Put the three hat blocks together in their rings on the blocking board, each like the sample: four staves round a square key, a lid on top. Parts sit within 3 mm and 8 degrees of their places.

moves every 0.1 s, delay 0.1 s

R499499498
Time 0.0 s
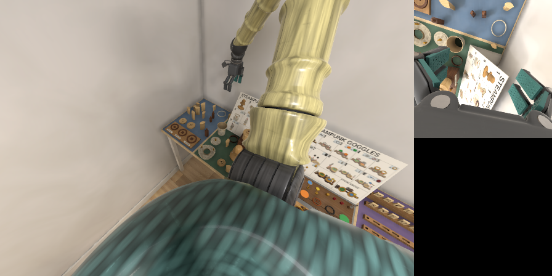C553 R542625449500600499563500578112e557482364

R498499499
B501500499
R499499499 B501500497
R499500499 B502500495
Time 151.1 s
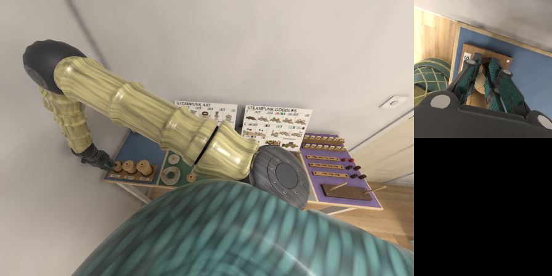C553 R353695339501600504509496599017e417536326

hold
R500496499
R500488499
R502478501
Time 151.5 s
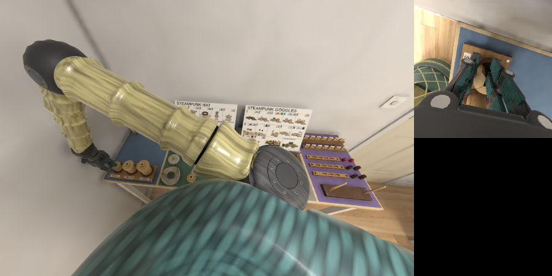C553 R353695339501600504509496599023e418536326

R509470508500500502500
R516469518500500504510
R524478532499500507500
R528489543499498509500
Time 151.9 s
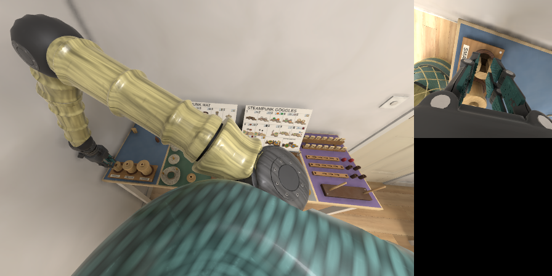C553 R356684343498600504509496599029e423525328

R527494549499495510500
R522495550498491511500
R516496552498488512500e550506564
R512498553498487512500e551514561
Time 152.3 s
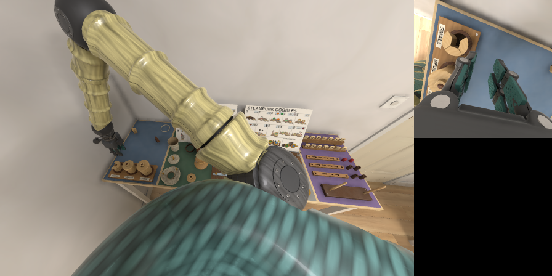C553 R367680362483598501502499600033e438520348

R506499554497488511500e552523559
R501500554497489511500e552531556
R496501554497491512500e552539552
R491502554497494512500
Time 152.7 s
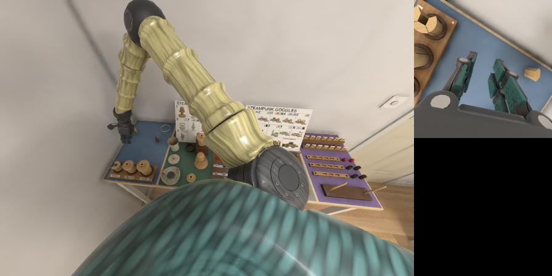C553 R369679385467594493484502599033e460529373

R487503554497497511500
R483505551497499510500
R478507547497499510500
R478509540497499509500
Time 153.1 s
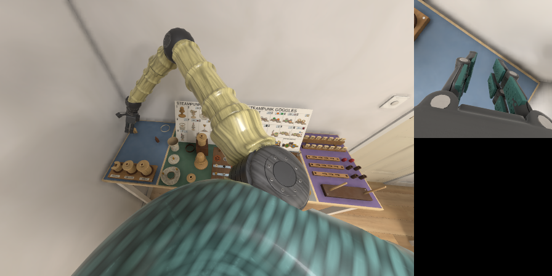C553 R364681408454587486478504597033e476550389

R484510527498500506500
R490509514499501504500
R494504504
hold
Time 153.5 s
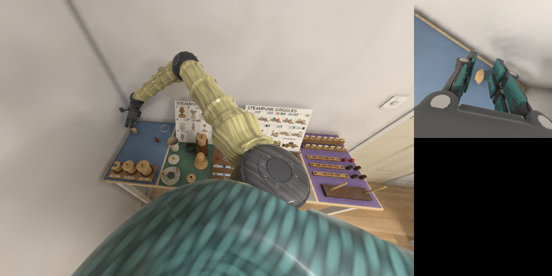C553 R357685421446582483476505597033e479567392

R498499498
hold
hold
hold
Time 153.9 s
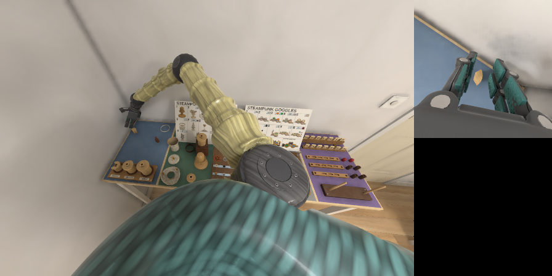C553 R357685422445582483477505597033e479568392

R499499498
R498499497
hold
hold
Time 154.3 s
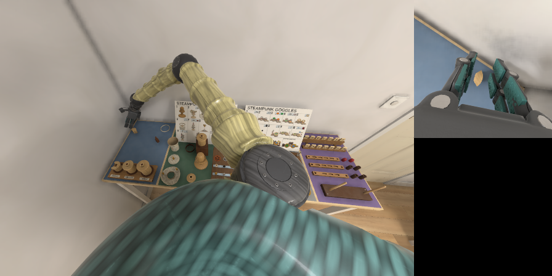C553 R356685421445582483477505597033e478568392

R500501500
R500507499
R500513499500499500500
R500516499
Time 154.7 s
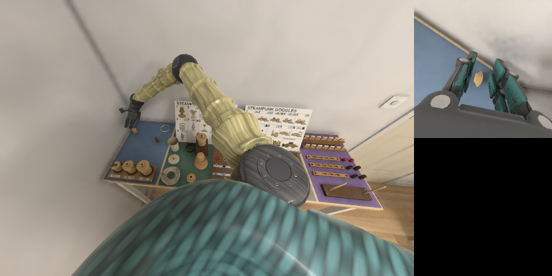C553 R356687421445582483477505597033e478569392

R500514500
R500510499
R500507499
R499503500
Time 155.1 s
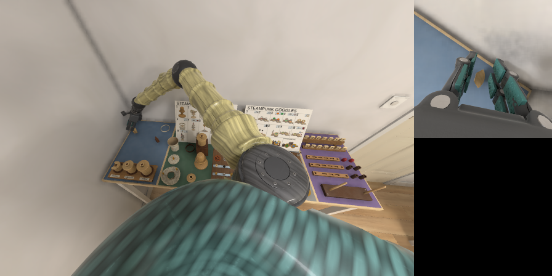C553 R356693421446582482476505597033e477574391

hold
hold
R500499499501500500478
hold
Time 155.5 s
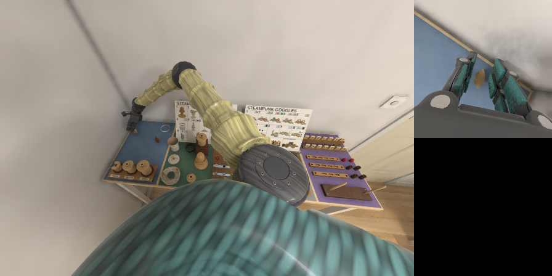C553 R356694421446582483476505597033e477575391

hold
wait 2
R500500500500500500493
R500500499500500500504
hold
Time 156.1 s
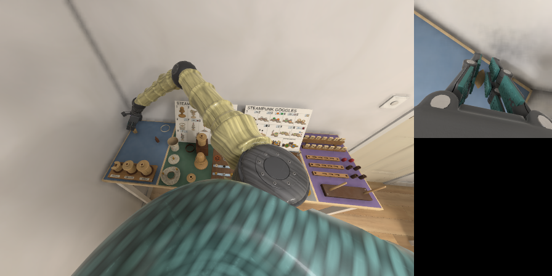C553 R356694421446582483476504597018e477575391

hold
R500500500
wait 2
R501493499500499498500
R502485495501498496500
R504477484502494493500
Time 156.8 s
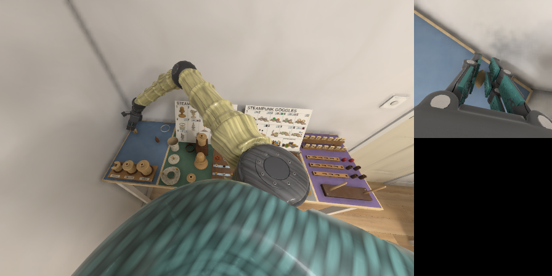C553 R356694421446582483476504597018e476574391

R508474471503489490500
R510472463503484490500
R511473458503481492500
R510475455502479494500
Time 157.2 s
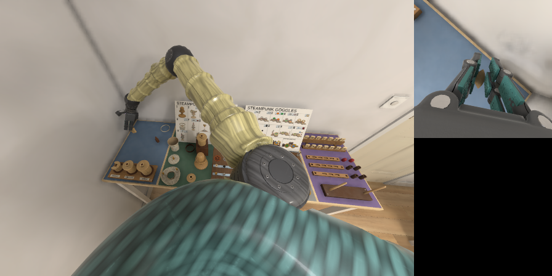C553 R359684413457588480465504594018e474558389

R509476454502479495500
R506477453502478496500
R504478453502477497500
R502480452501476498500
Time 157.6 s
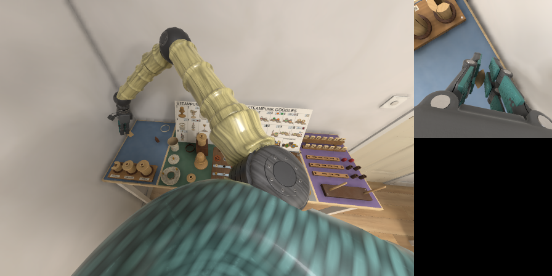C553 R363672391472592473436504577018e472545386

R501482452500476499500
R498484452500475500500
R495486451499475500500
R491490451498475500500
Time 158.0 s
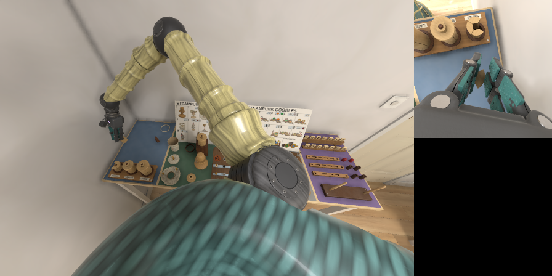C553 R364664371484593466414503550018e469538383

R487494452497476501500
R482501454494478502500
R479509457491482502500e478534494
R479523467488490502500e482548498
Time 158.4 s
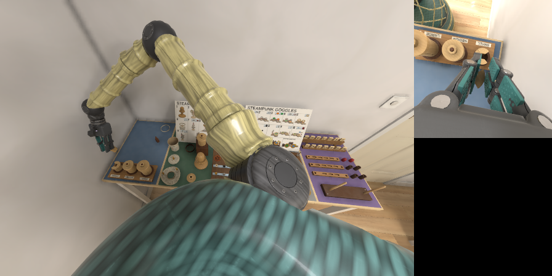C553 R359662351496591458401503517018e461542379

R482535478486497502500
R489543489489500502500
R496544497
R500536500
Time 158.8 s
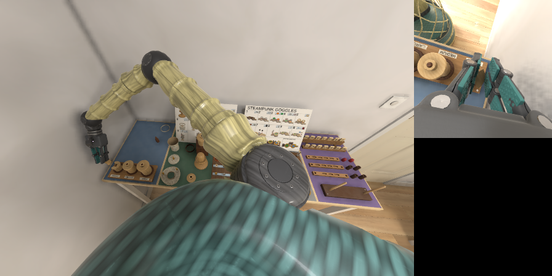C553 R351675340499582443400503506018e454563377

R501524500
R500512500
R500504500
hold
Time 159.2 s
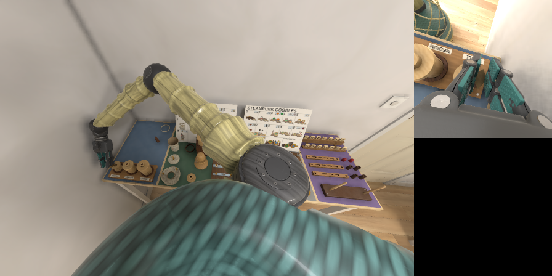C553 R351686341498582443400503507018e452571376

hold
hold
hold
R501500501
hold
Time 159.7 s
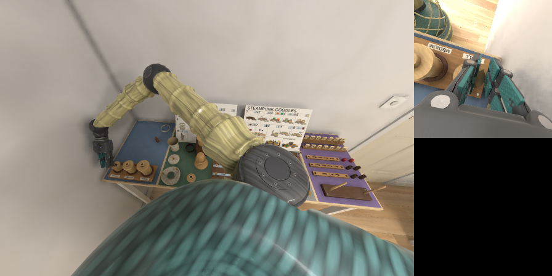C553 R351686341498582443400502507018e452571376

hold
hold
R502502500500499499500
R503503500499499499500
R503504499499500499500
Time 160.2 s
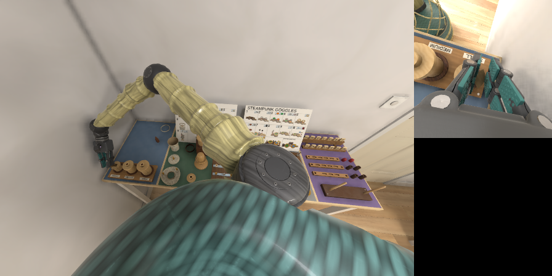C553 R352687341499582443400503507018e452571376

R502503500500500499500
R501503500
R500503499
R500504499
